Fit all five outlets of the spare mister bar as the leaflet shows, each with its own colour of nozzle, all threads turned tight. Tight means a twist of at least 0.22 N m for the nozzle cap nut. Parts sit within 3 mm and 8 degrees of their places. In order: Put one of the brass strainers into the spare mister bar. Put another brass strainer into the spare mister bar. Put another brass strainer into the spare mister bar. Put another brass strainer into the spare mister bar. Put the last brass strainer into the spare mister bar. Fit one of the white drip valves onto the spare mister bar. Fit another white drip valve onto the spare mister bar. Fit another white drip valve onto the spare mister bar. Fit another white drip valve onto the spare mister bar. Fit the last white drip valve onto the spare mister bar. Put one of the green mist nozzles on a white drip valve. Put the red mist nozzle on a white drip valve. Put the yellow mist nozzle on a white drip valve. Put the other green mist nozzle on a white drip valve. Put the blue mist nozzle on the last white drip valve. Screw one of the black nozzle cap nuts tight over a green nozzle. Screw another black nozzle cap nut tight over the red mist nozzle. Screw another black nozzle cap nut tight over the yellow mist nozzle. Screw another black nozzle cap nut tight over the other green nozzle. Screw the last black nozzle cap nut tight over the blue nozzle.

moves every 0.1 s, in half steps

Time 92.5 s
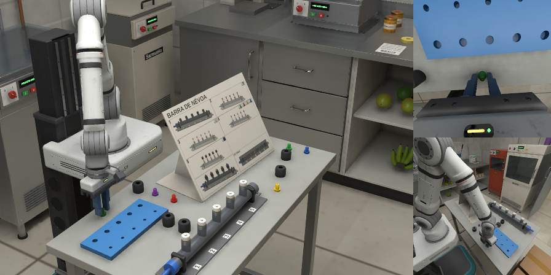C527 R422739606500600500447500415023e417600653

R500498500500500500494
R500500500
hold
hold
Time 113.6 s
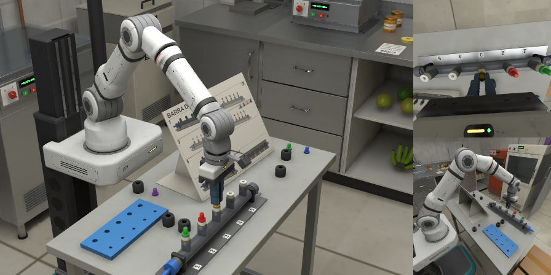C527 R507715581500600500447500415011e454614646

R500510500
hold
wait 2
R500498500500500500512
hold
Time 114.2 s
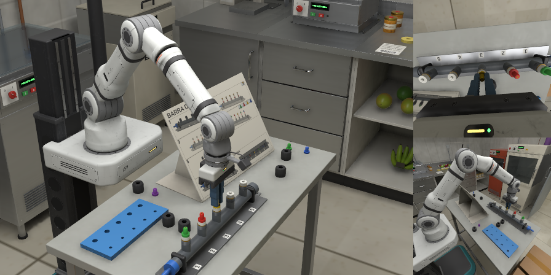C527 R507716581500600500447500415011e454615646

hold
hold
hold
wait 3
R500486500
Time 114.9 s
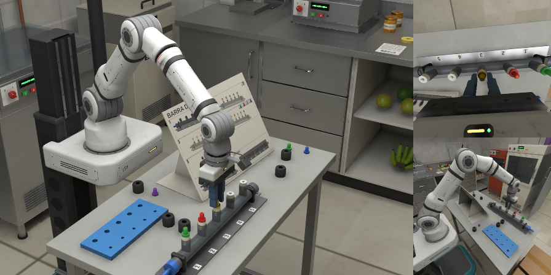C527 R507716581500600500447500415023e454615646

R502470504
R509454518
R518448535
R532464562
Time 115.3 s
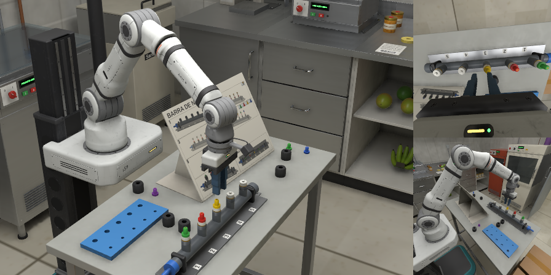C527 R509706585500600500447500415023e453611650

R545488586
R552508597
R552516600
R551520599
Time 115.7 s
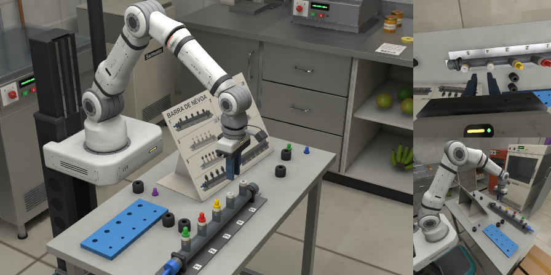C527 R520708606500600500447500415023e456608659

R551520599
R552520597
R552520597
R552520597
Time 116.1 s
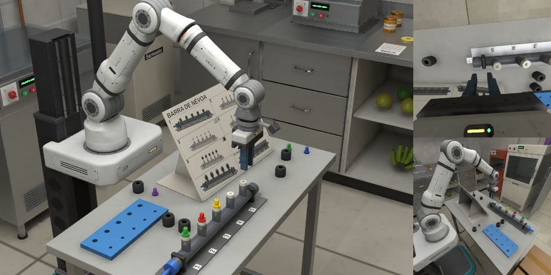C527 R531712626500600500447500415023e461607667

R551520599
R552520600
R554520598
R552520597
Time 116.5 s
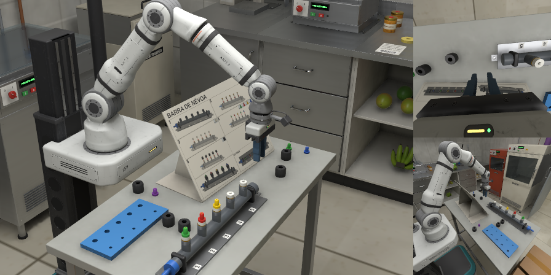C527 R542717647500600500447500415023e467609675

R551520599
R551520599
R552520597
R552520597
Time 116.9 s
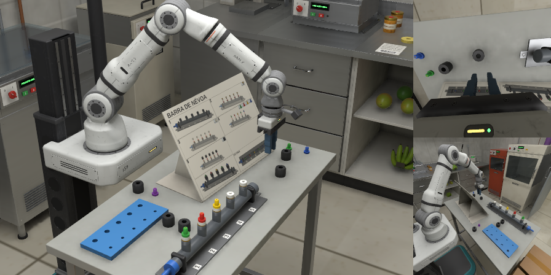C527 R552721665500600500447500415023e475612683

R552520597
R551520599
R551520599
R551520599
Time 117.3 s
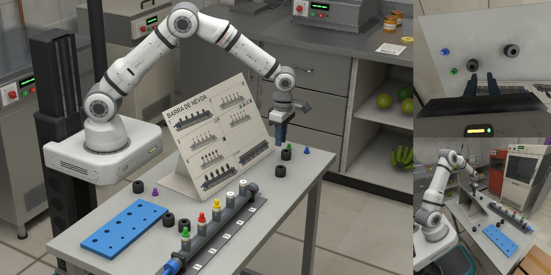C527 R564725688500600500447500415023e483618692

R552522597
R547524585
R538526570
R523524545
